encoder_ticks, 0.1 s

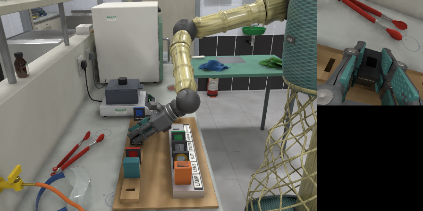R joints 79 8 72 90 21 80 106, 842 162 67, 83 -8 -56, -10 -100 1, 27. Torso joints 844. Camera 834 1053 580, -8 -91 -41, -99 10 -3
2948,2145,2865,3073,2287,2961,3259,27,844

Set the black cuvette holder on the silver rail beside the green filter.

2957,2148,2871,3085,2296,2969,3255,18,844
